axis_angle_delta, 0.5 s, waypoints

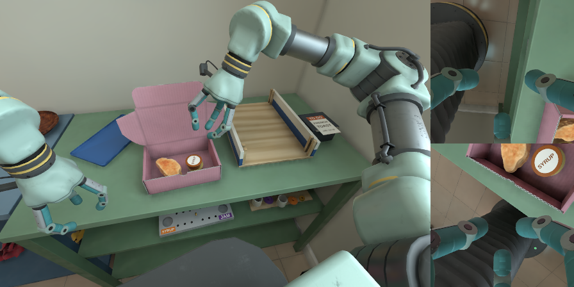R 452 -169 251, 3 44 -90, -26 -86 -44, 31, tips 0 -24 147, 20 12 147, -20 12 147. L 401 146 165, 0 -1 -100, 92 39 0, 50, tips 0 33 147, 29 -17 147, -29 -16 147. Base. Head -25 43. Camera 102 -35 543, 67 -31 -68, -42 -91 0

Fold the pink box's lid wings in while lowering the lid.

right position: 4.7 -3.9 -0.2; rotation: -0.08 -0.01 -1.00 7.9; gripper: 3.2; thumb: 0.0 0.0 0.0; index: 0.0 0.1 0.0; middle: 0.0 0.1 0.0
left position: 8.0 -3.0 2.4; rotation: -0.25 -0.13 -0.96 28.4; gripper: 3.0; thumb: 0.0 -0.9 -0.1; index: -1.1 0.6 -0.2; middle: 1.1 0.7 -0.2
base: 0.0 0.0 0.0
